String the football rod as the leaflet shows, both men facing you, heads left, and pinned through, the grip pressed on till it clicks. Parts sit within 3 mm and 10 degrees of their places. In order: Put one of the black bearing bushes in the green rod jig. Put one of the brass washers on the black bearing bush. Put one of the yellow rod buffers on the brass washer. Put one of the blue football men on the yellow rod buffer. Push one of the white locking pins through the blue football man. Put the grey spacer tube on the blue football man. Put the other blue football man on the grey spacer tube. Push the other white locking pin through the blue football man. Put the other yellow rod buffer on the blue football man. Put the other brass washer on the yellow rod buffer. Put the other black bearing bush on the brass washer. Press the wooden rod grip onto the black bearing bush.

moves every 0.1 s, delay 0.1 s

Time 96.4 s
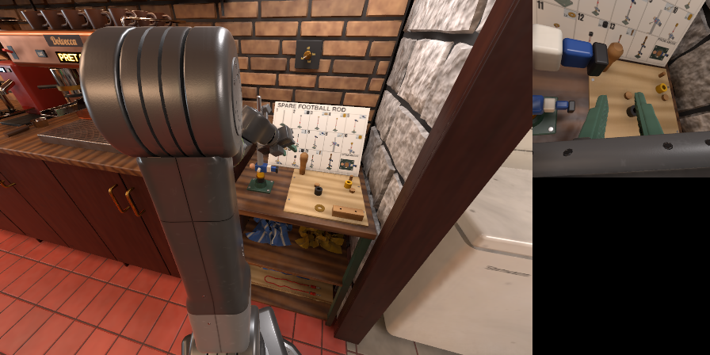C535 R524587412552566555585453477035e482511297

R547525502502501511500
R547525502503501510500
R547524502503501510504
R547524503503501511500
R547524503503501511500
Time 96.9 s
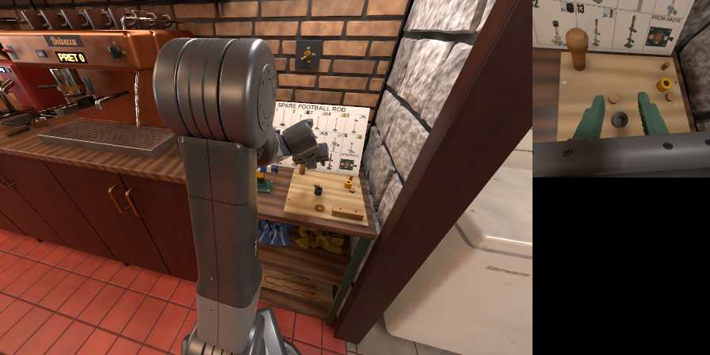C535 R549601413538572557592472473039e489513308

R547524502502501510500
R547524502502501510504
R546524502502501511500
R543523502503501510500
R533517501502501508500
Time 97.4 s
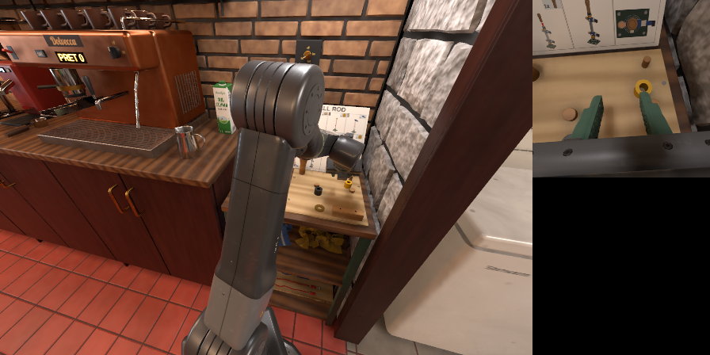C535 R575615415524576560595493471043e504519321

R523511500501500506500
R511505499
hold
hold
hold
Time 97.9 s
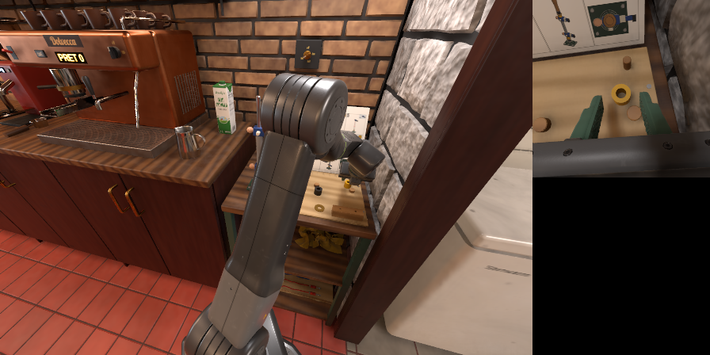C535 R583619415519577561596500471043e514524326

R500499500
R500503502
R501510505
R502515508
R503517509500501500500
R502515508
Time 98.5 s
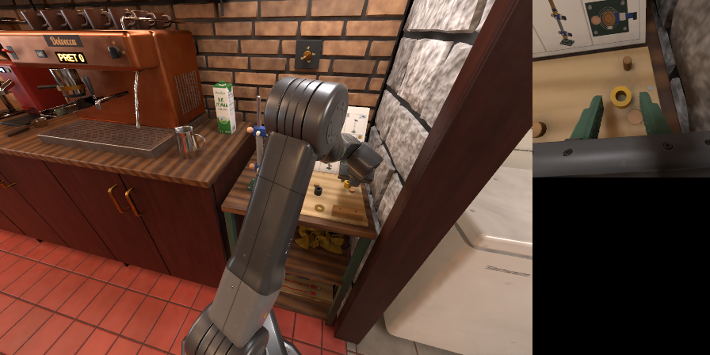C535 R584623417519577561596500471043e515526329

R501513506
R500508504
hold
hold
R500499499500500500460
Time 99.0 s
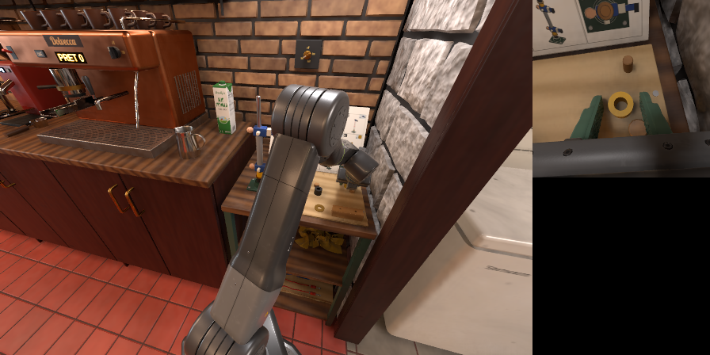C535 R585629420520577561595500470043e518529333

R500499499500500500460
R500499499500500500460
R499499499
R499499500501500500474
hold
